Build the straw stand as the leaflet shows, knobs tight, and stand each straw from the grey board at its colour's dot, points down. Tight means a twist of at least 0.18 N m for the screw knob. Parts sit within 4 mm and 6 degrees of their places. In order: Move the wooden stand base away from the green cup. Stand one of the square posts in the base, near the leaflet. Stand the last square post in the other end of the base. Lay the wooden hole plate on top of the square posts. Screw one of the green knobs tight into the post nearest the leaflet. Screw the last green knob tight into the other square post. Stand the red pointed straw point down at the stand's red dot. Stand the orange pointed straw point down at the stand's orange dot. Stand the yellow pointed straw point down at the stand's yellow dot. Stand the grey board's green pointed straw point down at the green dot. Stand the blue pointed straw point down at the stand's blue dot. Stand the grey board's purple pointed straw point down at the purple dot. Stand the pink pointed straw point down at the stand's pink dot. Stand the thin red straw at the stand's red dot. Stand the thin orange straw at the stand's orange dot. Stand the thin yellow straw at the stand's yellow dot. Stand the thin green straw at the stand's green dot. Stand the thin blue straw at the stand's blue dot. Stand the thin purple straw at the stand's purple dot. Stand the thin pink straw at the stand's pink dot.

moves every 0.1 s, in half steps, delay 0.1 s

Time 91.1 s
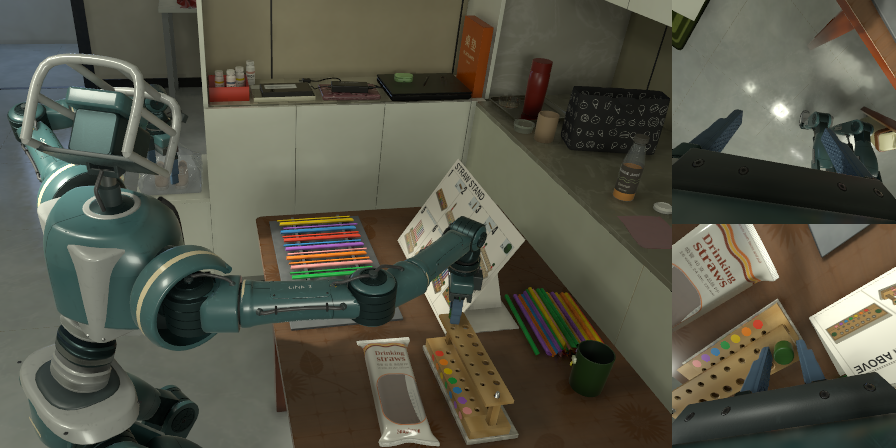C532 R576723525502600501504499600035e522669470 L392699639500600500566500425110e323652609

R500500500497398500500
R500500500497398500500
R500500500499398499500
R500500500499398499500
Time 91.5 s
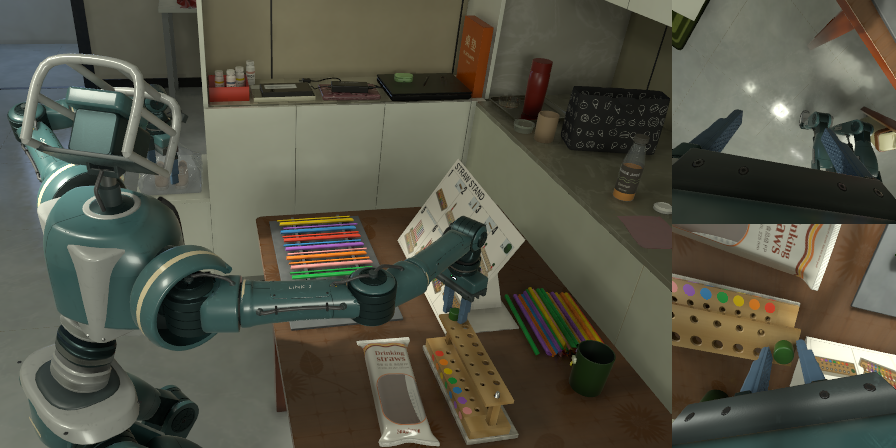C532 R576723525501600501426500567035e522669470 L392699639500600500566500425110e323652609

R500500500499398499500
R500502500499398499500
R500500500499396499500
R500500500499398499500
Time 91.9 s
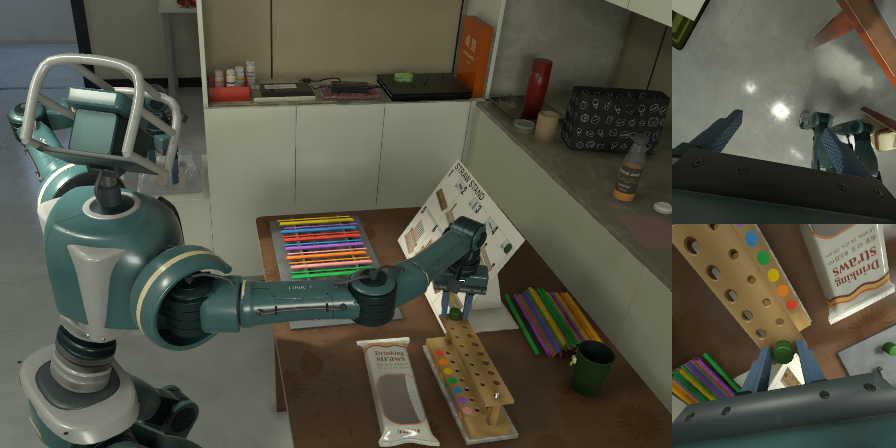C532 R576723525502600501400502496035e522669470 L392699639500600500566500425110e323652609

R500500500497400500500
R500500500497398500500
R500500500499398499500
R500500500499398499500
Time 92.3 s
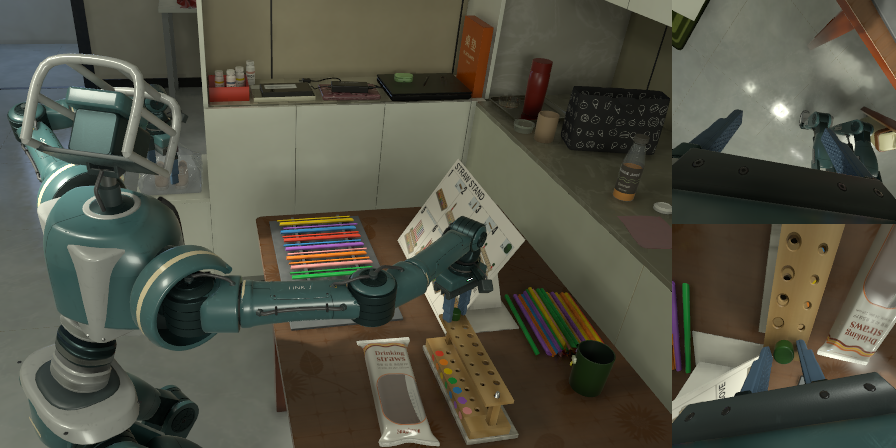C532 R576723525502600501425502434035e522669470 L392699639500600500566500425110e323652609

R500500500499398499500
R500500500497398500500
R500500500497402500500
R500500500500424500500
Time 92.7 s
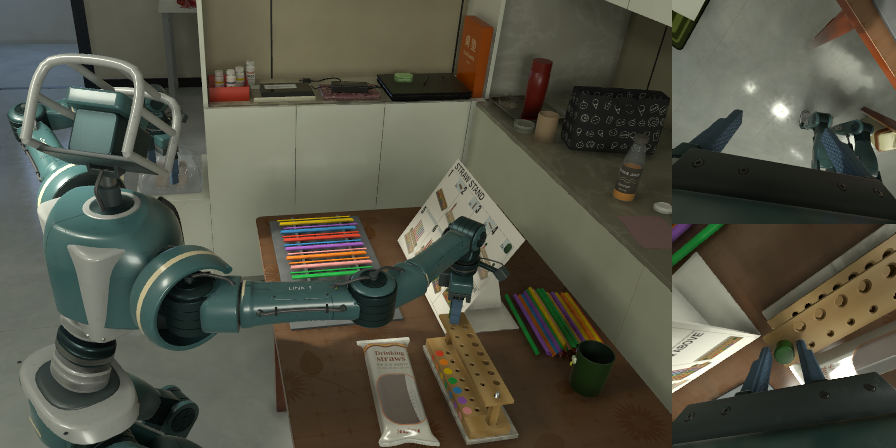C532 R576723525502600501502501400035e522669470 L392699639500600500566500425110e323652609

R500500500500450500500
R500500500500474500500
hold
hold
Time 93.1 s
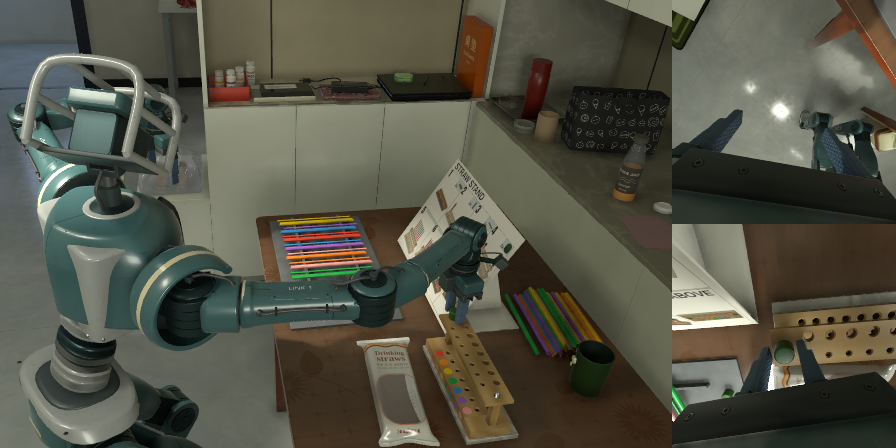C532 R576723525501600501534501406035e522669470 L392699639500600500566500425110e323652609

hold
R500500500500514500484
R500500500500532500500
R500500500500562500500e500492500 Le501500499
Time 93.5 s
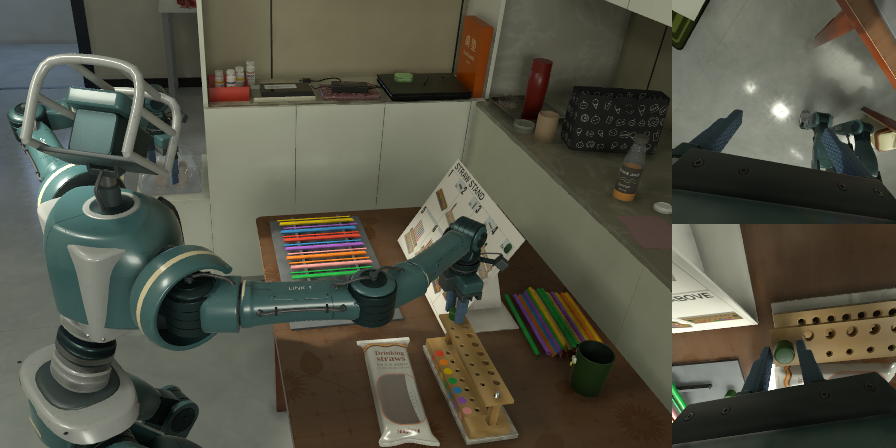C532 R576723525501600501527501404029e522669470 L392699639500600500566500425110e323652609

R500502500501588501500
R500502500501600501500
R500502500501604501493
R500502500501604501504
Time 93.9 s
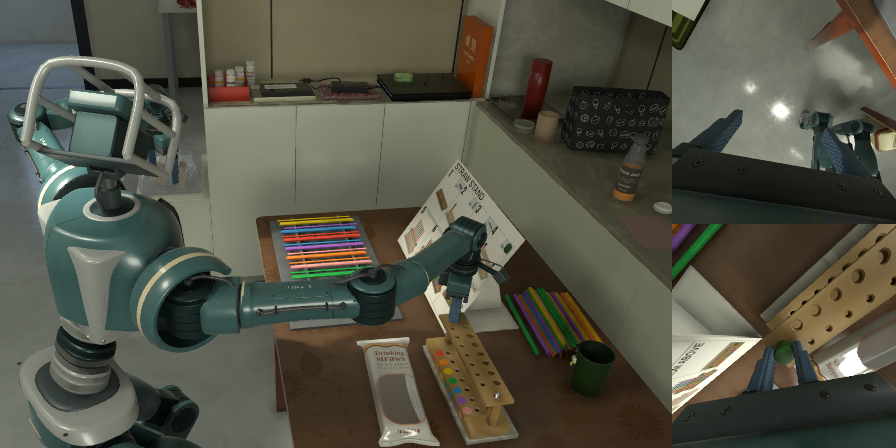C532 R576723525502600501462501408025e522669470 L392699639500600500566500425110e323652609

R499502501501604501500
R499500501503604500500
R500500500504598501500
R500500500504574501500
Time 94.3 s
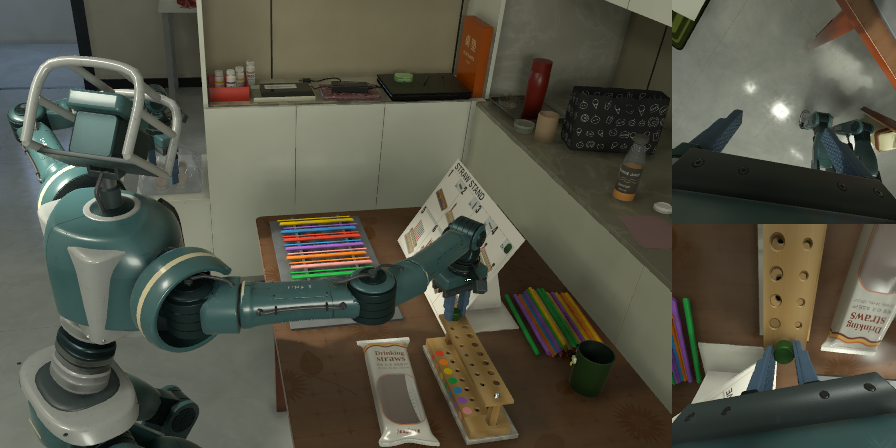C532 R576723525502600500408502461025e522669470 L392699639500600500566500425110e323652609

R500500500501550501500
R500500500500536500500
R500500500500534500500
R500500500501534501500
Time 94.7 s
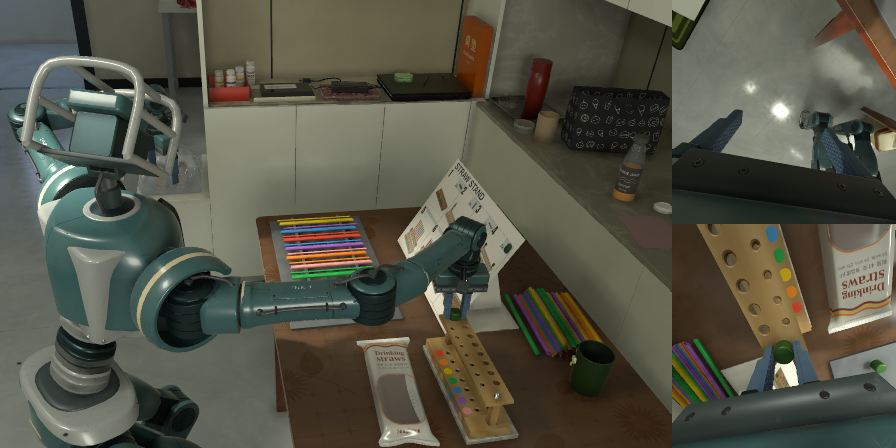C532 R576723525502600501400502502025e522669470 L392699639500600500566500425110e323652609

R500500500501538501500
R499502501503564500500
R499502501503590500500
R500502500501600501500
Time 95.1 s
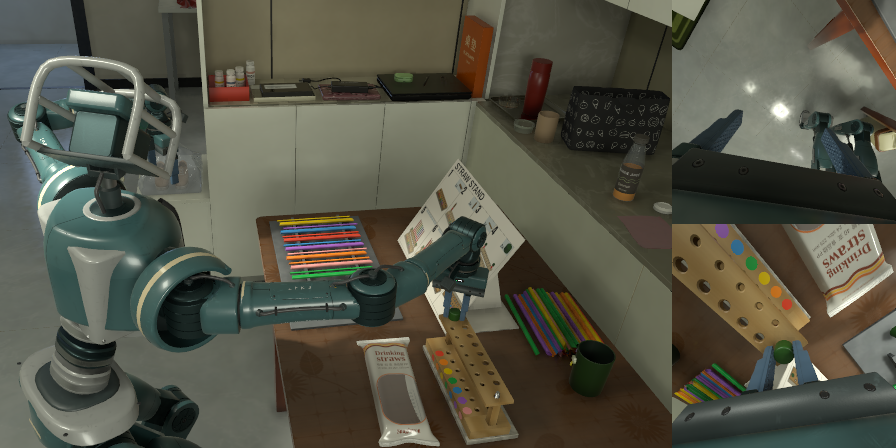C532 R576723525502600501408501539025e522669470 L392699639500600500566500425110e323652609

R501502501501598501500
R500500500501574501500
R500500500501548501500
R499500501503536500500
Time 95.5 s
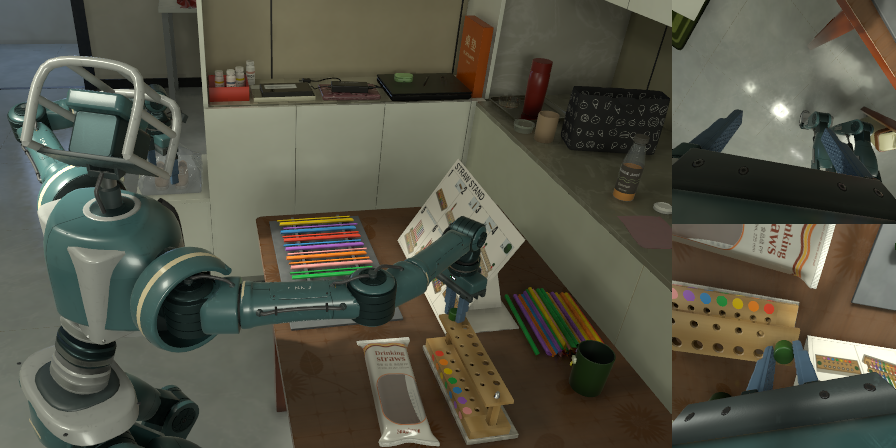C532 R576723525502600501448500586025e522669470 L392699639500600500566500425110e323652609

R499500501503534500500
R500500503501534501500
R501500501501540501500e499496501
R499500501503564500500
